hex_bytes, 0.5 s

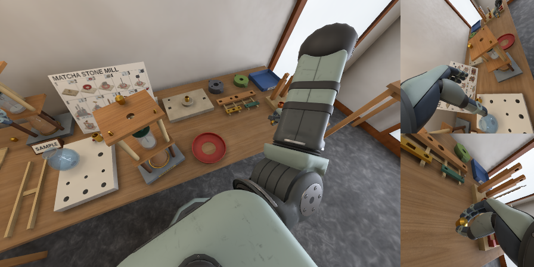R 397 574 443, -1 100 0, 27 0 96, 16, tips 13 24 105, 21 52 106, 5 53 105, -8 34 48. L -417 209 129, 0 100 0, -50 0 -87, 79, tips 12 7 104, 18 -85 105, 4 -85 106, -10 -85 103. Base. Head -32 57. Camera 630, 0 84 54, 100 0 0

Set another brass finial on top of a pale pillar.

A6E72D54A7EF7FA39EF9F8008008007F77E67E98027EF7F780080C7F6800800800800800800034800800800800800800800800800800800800800800800800800
